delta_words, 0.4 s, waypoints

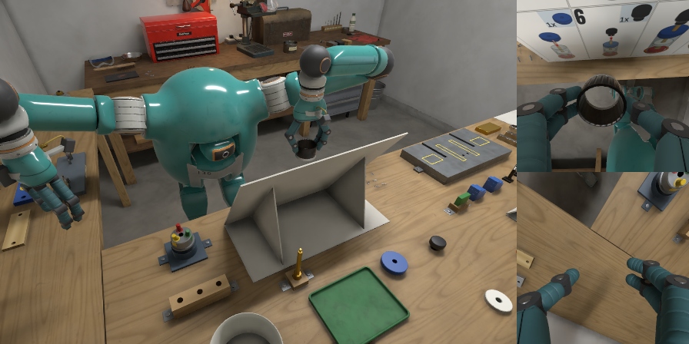R -397 401 387, 0 100 0, 88 0 -47, 59, tips 0 -39 146, 12 38 147, -12 37 147. L 132 443 682, 1 100 1, -94 1 -33, 49, tips 0 33 145, 12 -33 146, -12 -34 146. Base. Camera 603, -1 62 78, 100 1 0

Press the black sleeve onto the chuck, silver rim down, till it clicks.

R right 0 tipaway 0 open 1t500500500i500500500m500500500 L left 137 up 8 near 70 tipaway 0 close 15t500462484i500532489m500533489 B500500500
